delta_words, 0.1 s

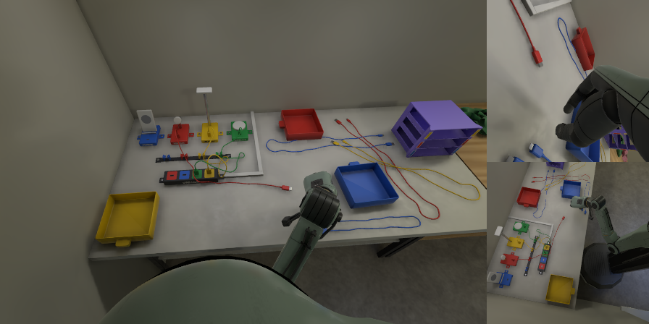R 258 660 363, 50 87 5, -5 -2 100, 11, tips 19 35 149, 21 77 150, 8 52 90, -13 49 80. Base. Head -17 51. Camera 720, 0 79 62, 100 0 0

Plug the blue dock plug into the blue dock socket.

R right 1 up 2 near 4 tipaway 1 close 1t500501500i500500500m500500500r500500500 B465500500 E501500
